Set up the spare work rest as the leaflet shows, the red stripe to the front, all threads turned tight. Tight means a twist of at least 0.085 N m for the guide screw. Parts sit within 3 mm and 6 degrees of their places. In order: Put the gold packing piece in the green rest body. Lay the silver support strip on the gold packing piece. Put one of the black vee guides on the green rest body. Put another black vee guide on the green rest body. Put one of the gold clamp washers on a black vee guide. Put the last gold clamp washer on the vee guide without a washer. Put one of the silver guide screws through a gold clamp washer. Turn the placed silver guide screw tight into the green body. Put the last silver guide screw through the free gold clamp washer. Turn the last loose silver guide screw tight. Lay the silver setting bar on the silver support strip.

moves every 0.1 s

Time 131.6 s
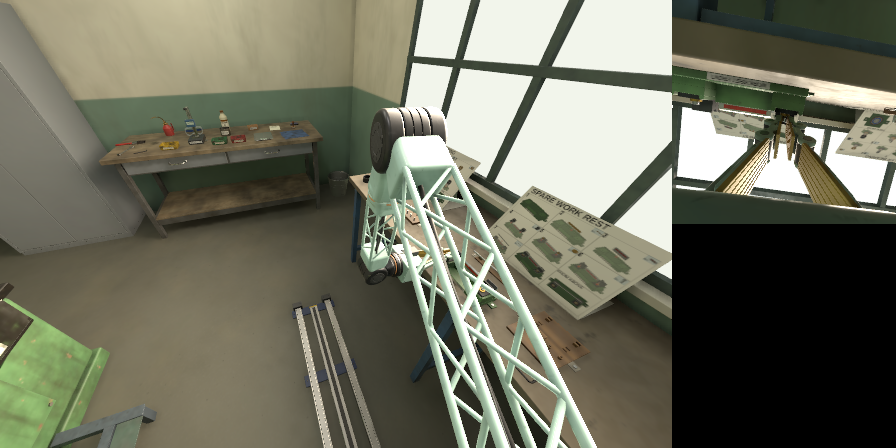C539 R611662406594511531468502595009e534536362

hold
hold
hold
hold
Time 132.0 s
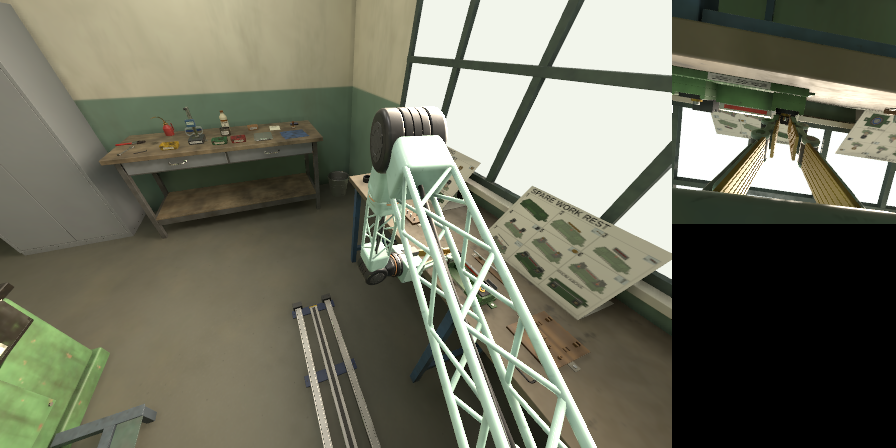C539 R611662406594511531468503595017e534536362

R500493501
R500487500501503501500
R502486499505514506497
R502489499509525512500
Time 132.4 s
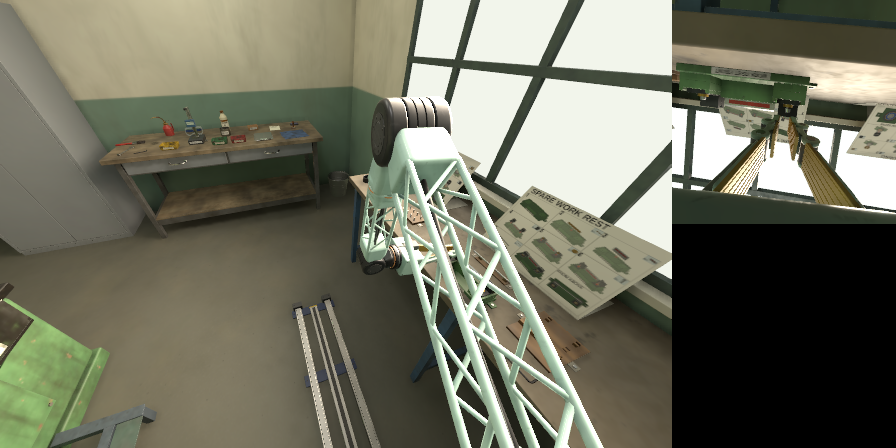C539 R612657405597515519481496598017e534531360

R502491499513532516500
R501493498515535518500
R502494499517535520500
R501494499520536520500
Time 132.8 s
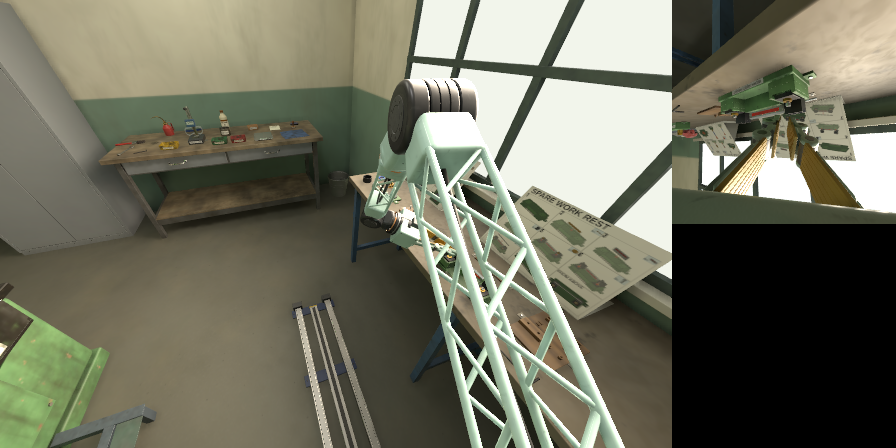C539 R612654405588541476536475590014e540524357

R502495499523538520500
R502497499525538520500
R503497499526537520500
R502497499528537519500
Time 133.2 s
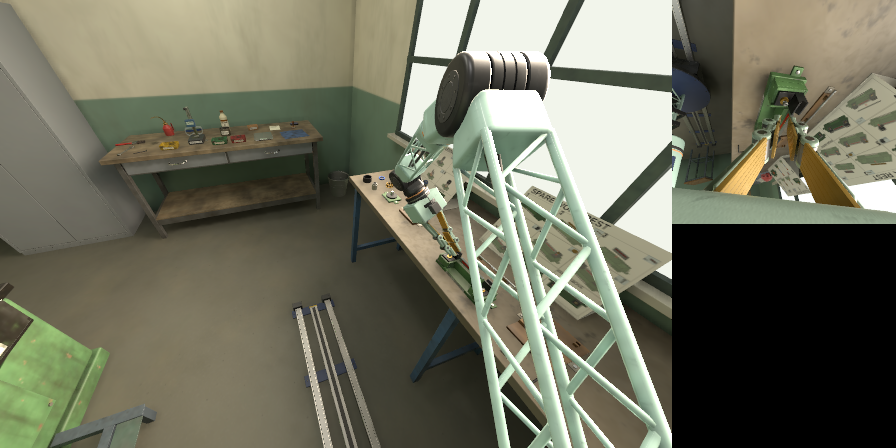C539 R613653404558570458579465551014e559515352

R502498500529537518500
R502498500530537517500
R502498500530536517500
R502499499529535516500
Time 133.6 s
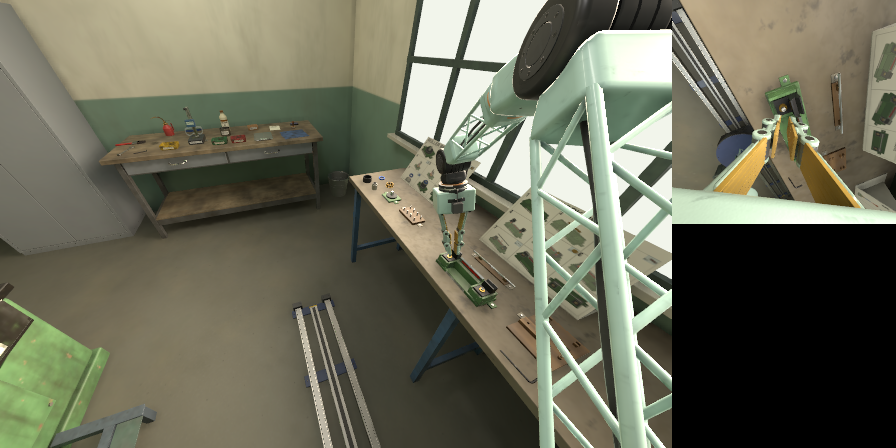C539 R613652404516596477596479481014e577499338

R502500500526531514500
R502501500520523510500
R502501499513514507500
R501500499506506504500
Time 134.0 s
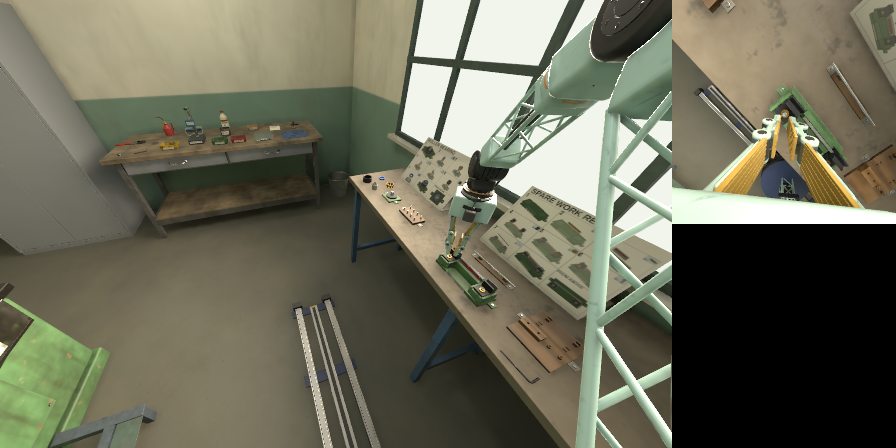C539 R614653404501600499587499451014e587487325

hold
hold
hold
hold
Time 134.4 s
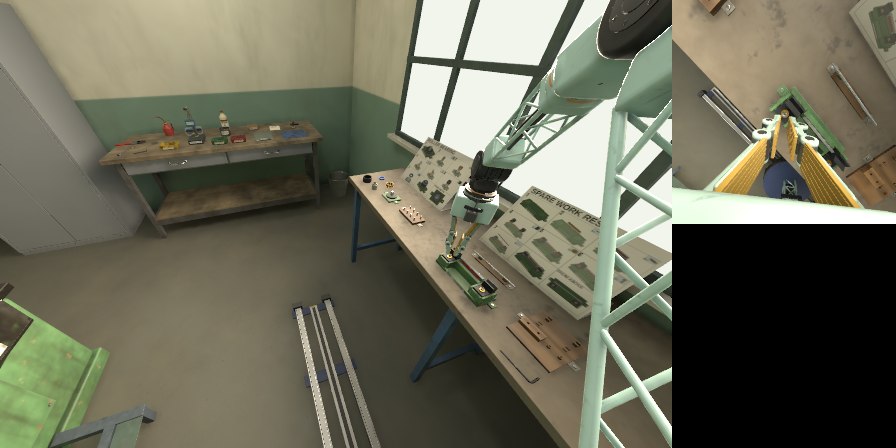C539 R614653404500600499587500450014e587487324

hold
R500509500
R500517500501500500500
R500520500
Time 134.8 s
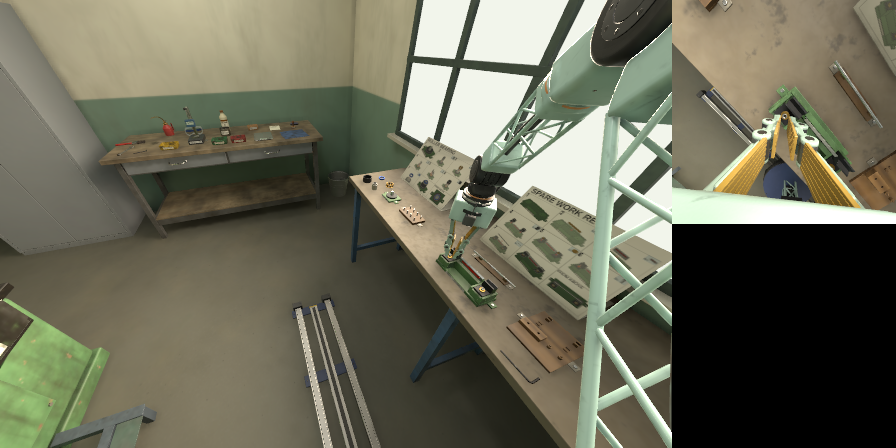C539 R614657404500600500587500450014e588488325

R500516500
R500510500
hold
hold
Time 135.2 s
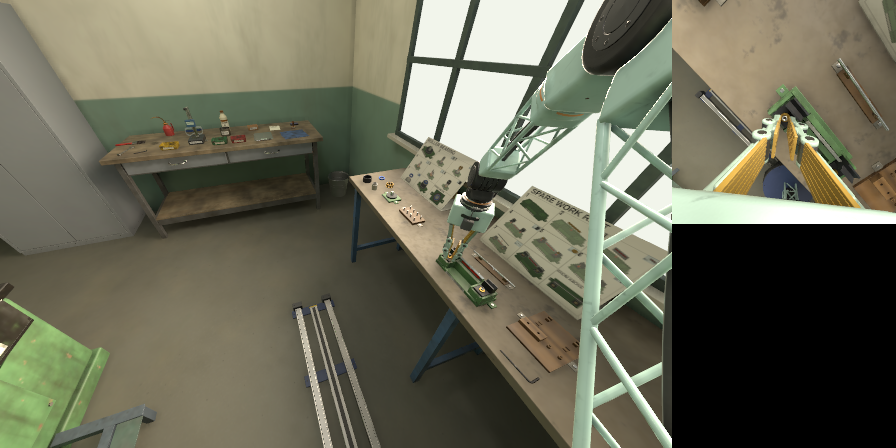C539 R614661404500600500587500450015e589491327

hold
hold
hold
R500500500500500500485
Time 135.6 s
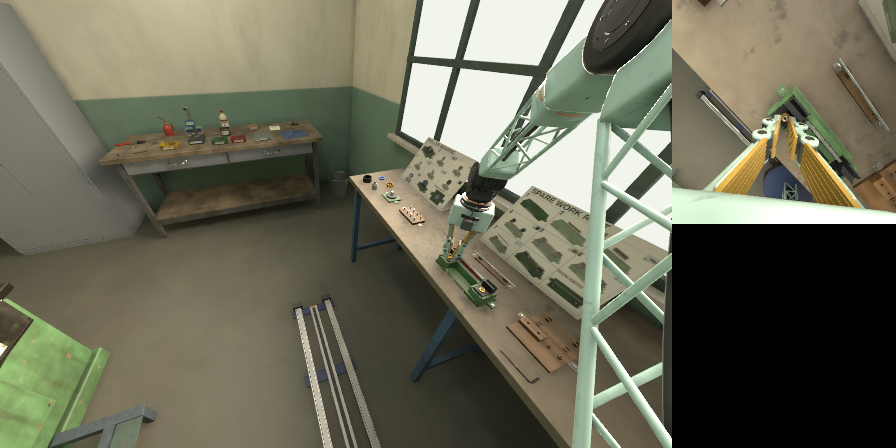C539 R614661404500600500587500450014e589491327

hold
hold
hold
hold
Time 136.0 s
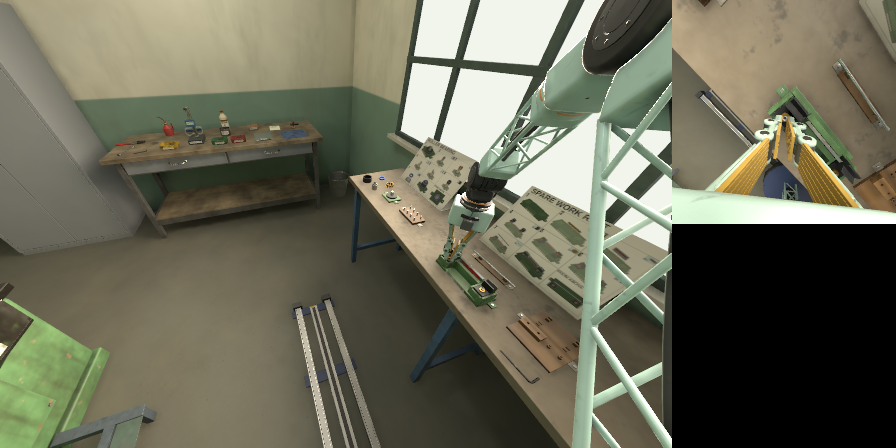C539 R614661404500600500587500450008e589491327

hold
hold
hold
R500500501500508500500
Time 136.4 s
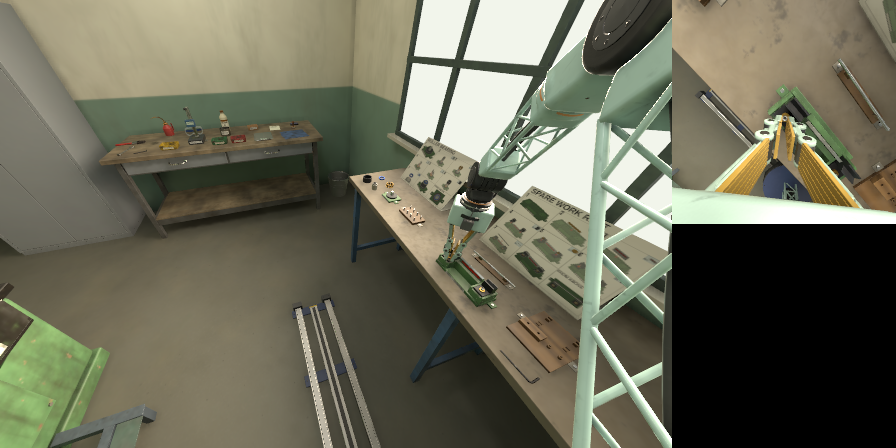C539 R614661404500600500586500449008e589491327

R499500501500518500500
R498500502500528500500
R498500503500535500500
R498500503500538500500
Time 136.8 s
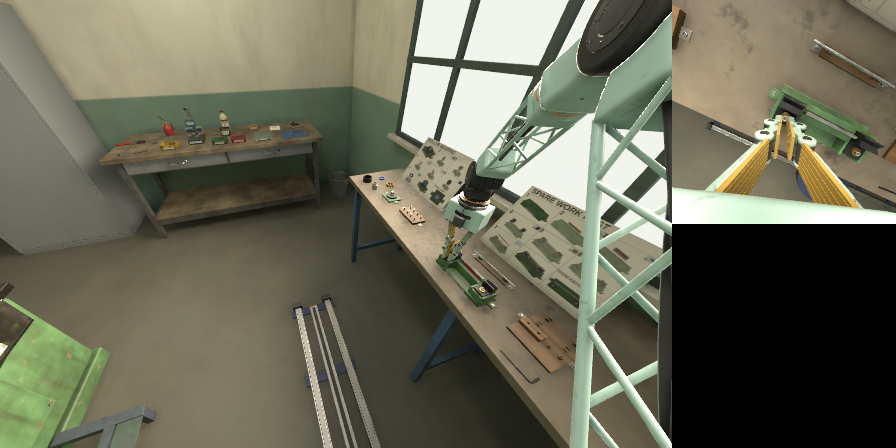C539 R613661405500600500555499416008e588491328

R498500504501538500500
R499500504501538500500
R500500504501539501500
R500499504501539500500
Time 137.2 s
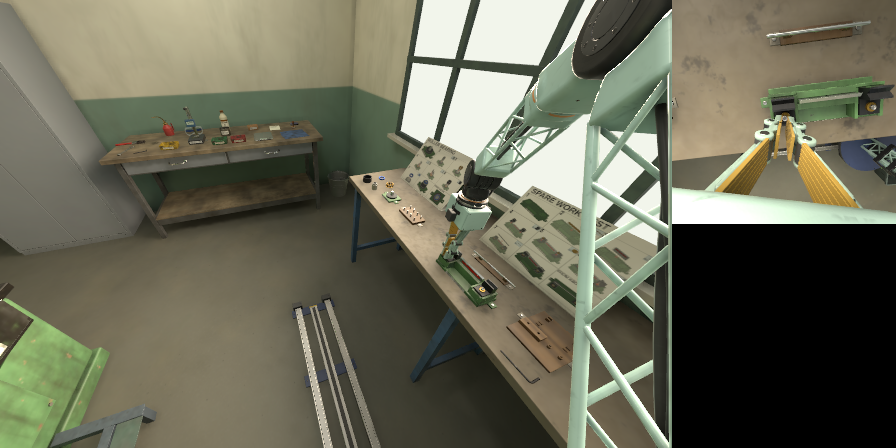C539 R612661407500600500498500400008e588492329

R501500504501540500500
R501500504501537500500
R502499503501528500500
R501499501500515499510
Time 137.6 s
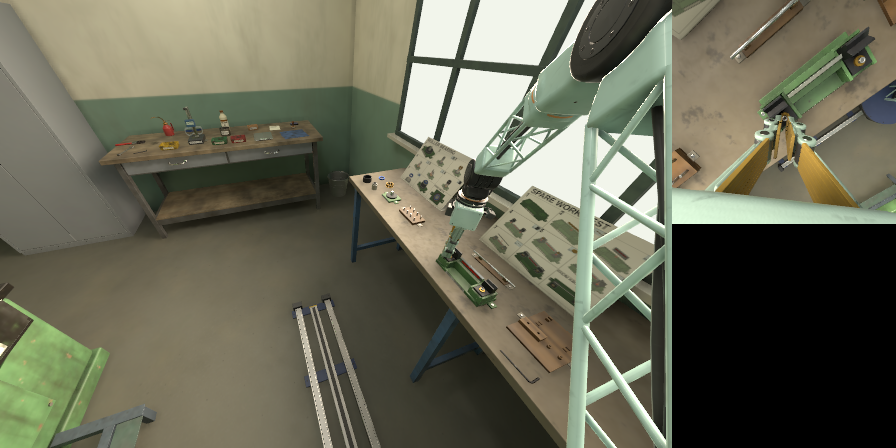C539 R613661409500600500452500412008e588493329

R500499499500497499504
R499499498501481500500
R499500497501468500500
R499501496500461500500
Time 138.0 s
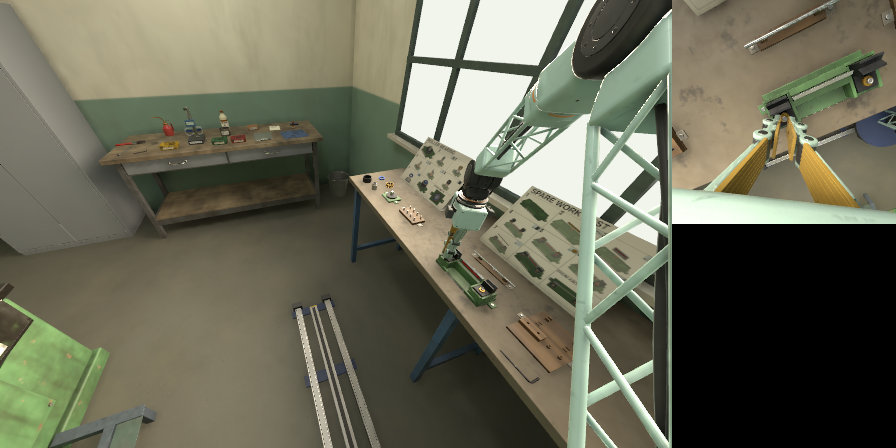C539 R612661407500600500483500401012e588492329

R499500496500459500500
R501500496500460500500
R502500496500460500500
R502500496500460500500
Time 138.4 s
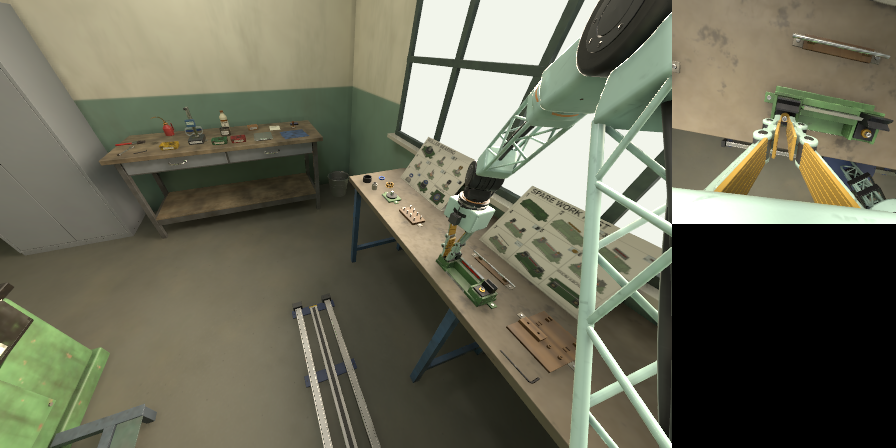C539 R613661406500600500544500410012e588491328

R502500496500461500500
R503500497500461500500
R503500497500463500500
R503499498499469500500
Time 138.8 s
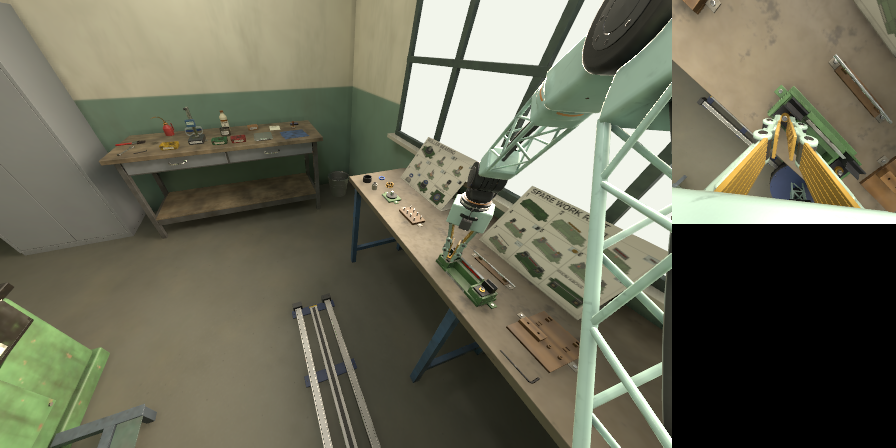C539 R614661404500600500586501449012e589491327

R502500499499479500487
R500500500500497500500
R499500501500515500500
R498500502500528499500
